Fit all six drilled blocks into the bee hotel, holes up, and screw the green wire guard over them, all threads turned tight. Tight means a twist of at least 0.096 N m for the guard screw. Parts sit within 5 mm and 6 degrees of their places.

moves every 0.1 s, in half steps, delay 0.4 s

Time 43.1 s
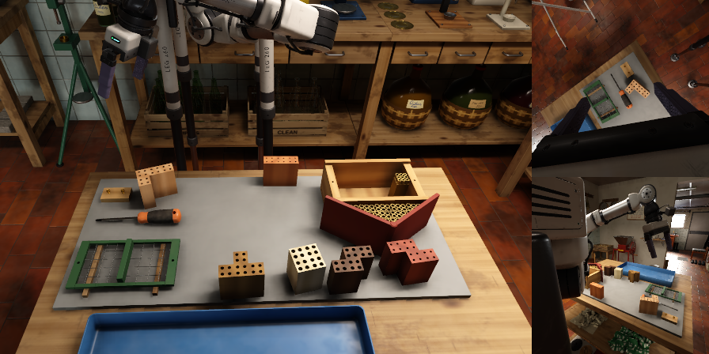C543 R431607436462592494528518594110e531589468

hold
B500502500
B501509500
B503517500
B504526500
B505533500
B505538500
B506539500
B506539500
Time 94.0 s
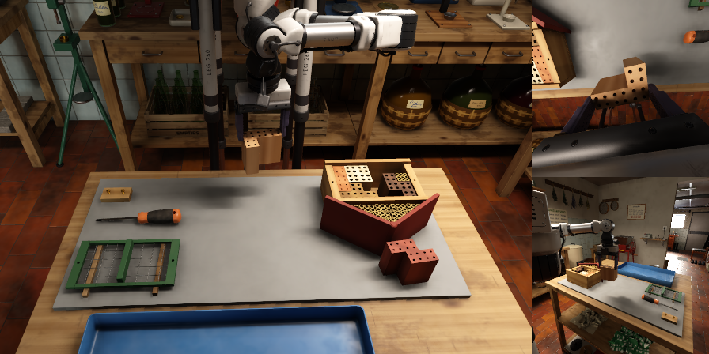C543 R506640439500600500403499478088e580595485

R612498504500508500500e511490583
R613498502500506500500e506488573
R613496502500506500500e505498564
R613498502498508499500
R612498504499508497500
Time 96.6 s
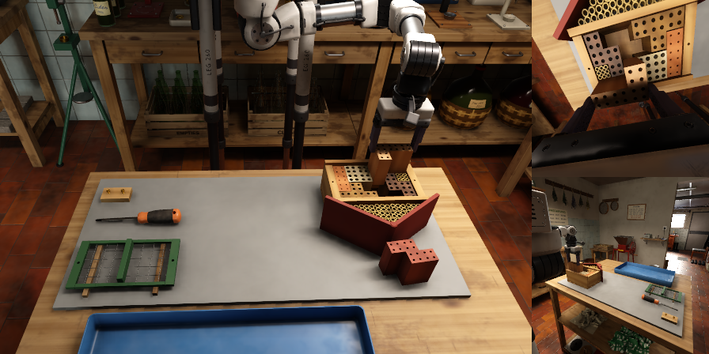C543 R582651441500600500400500495088e590600531

hold
hold
hold
hold
R500500500500500500510
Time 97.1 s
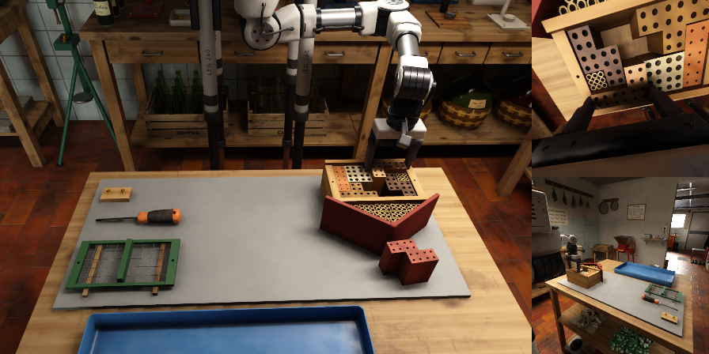C543 R582664441500600500400500495088e590605531

hold
hold
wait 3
R500496500
R500482500
R500468494500500500497
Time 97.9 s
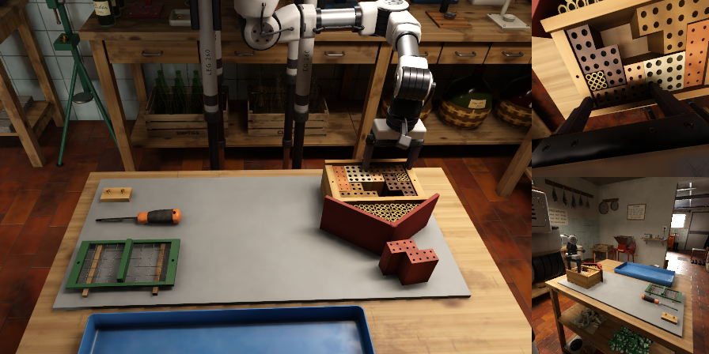C543 R582664441500600500400500495098e590606531

R498464466500498500500
R496468434500496500500
R494480406501494498495
R492494393501494498491
R490502386500494500500
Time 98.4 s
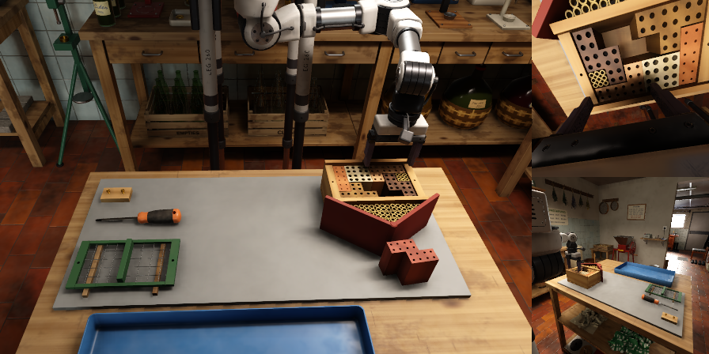C543 R582659441500600500400500495097e590604531

R491502384500494500496
R493502382498492499500
R492502384499492497496
R493502389499494497500
R493500395499494497500
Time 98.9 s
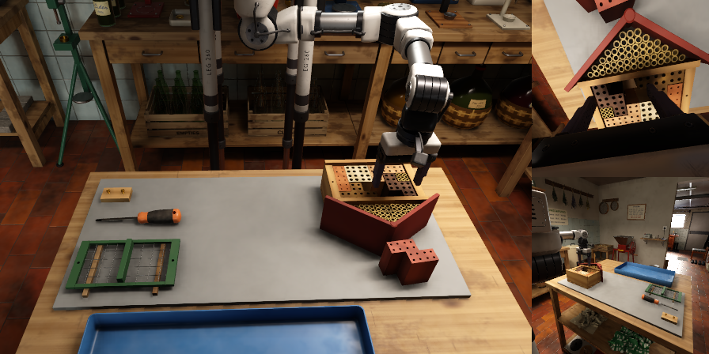C543 R580656416499600500401500489082e589601508

R496500419498494499500
R497502444
R500502473
hold
hold
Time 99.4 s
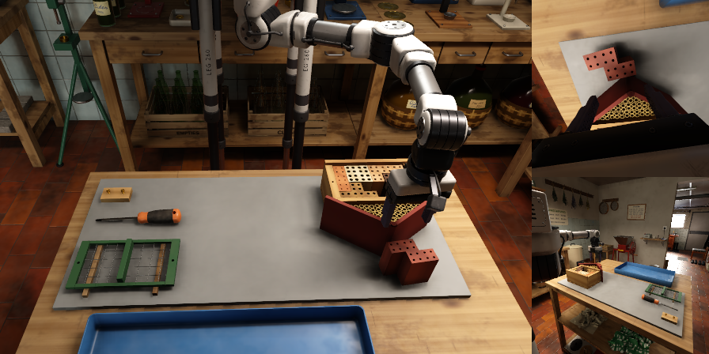C543 R578656388500600500401500483078e579601480

hold
R500514500
R500528500
R500546500
R500550500
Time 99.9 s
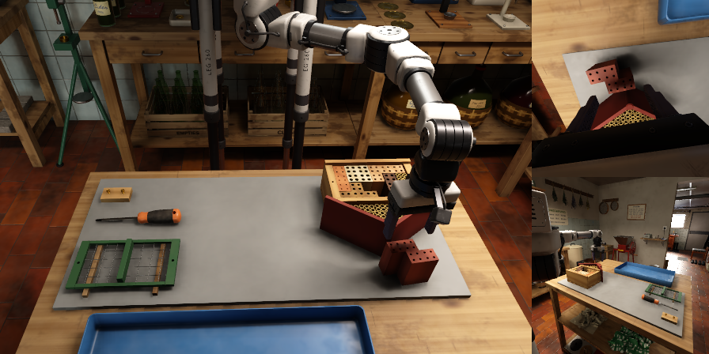C543 R578656383500600500402500483078e574602473

R498546499
R500536500
R500520500
hold
hold
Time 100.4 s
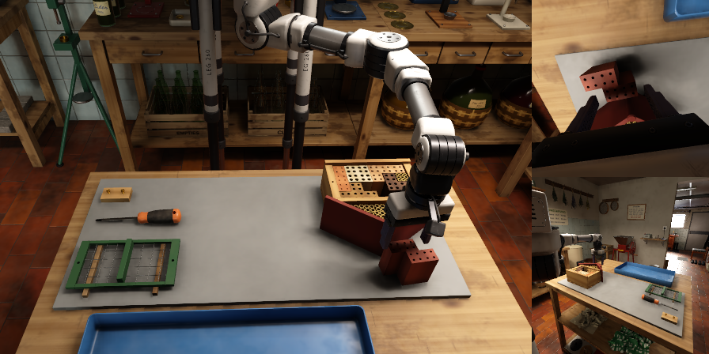C543 R578665383500600500402500482078e575606473

R500500500500500500460
R500500500500500500460
R500500500500500500460
hold
R500498500500500500460
R500500500500500500460
R500500500500500500490
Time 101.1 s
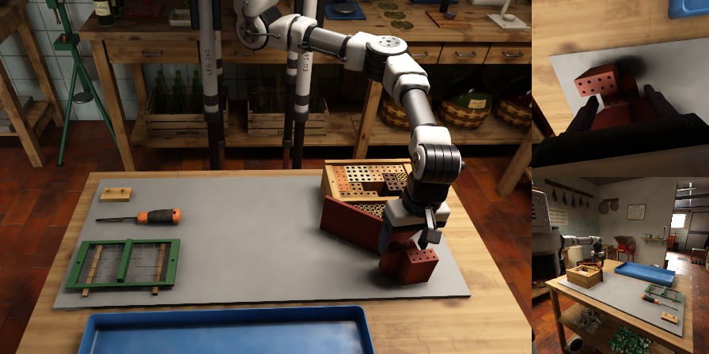C543 R578669383500600500402500482078e575608473

R500500500500500500490
R498500499500500500490
hold
hold
R500500500
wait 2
R500484500
R500466500
R500438500
R503416499
R503398499
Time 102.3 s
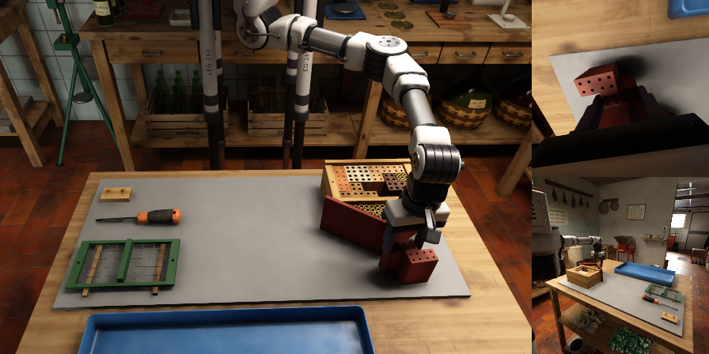C543 R578669383500600500402500482058e575608473

R499394502
R498400518e502460513
R496414541500502500500e516466530
R493446569500506500500e535476563
R488474593500508500500e546484588
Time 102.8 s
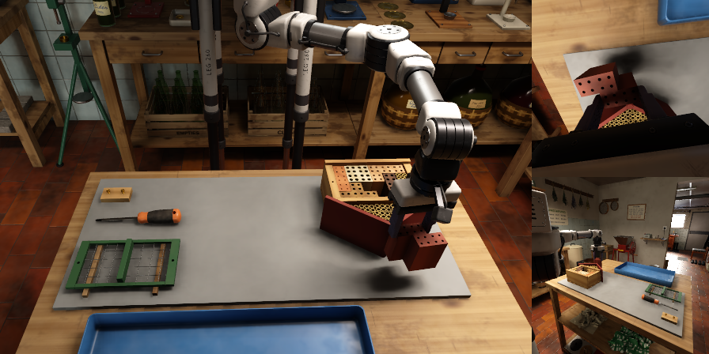C543 R578652382500600500402500483058e574600473

R485492606502508501500e546492599
R485494608501508503500
R485494608501510503500
R486496605500508500500
R487510588500508500500
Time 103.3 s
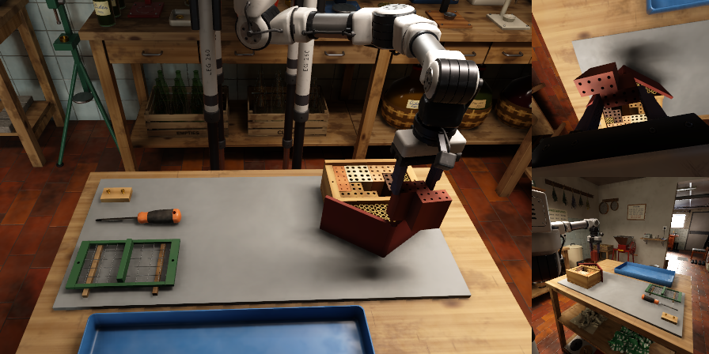C543 R576635395501600499401500486058e580592484

R490526564
R494536534
R498536512
R499522502
hold
